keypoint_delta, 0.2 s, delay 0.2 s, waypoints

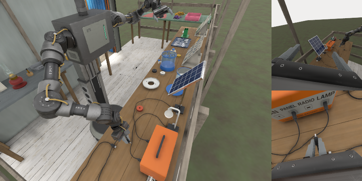R -87 763 368, 32 93 -16, -47 1 -88, 12. L 214 265 1120, 21 19 -96, -94 32 -14, 110. Camera 1635, -3 68 73, 100 4 0

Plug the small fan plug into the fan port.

R543498542492500487503500508 L500500501
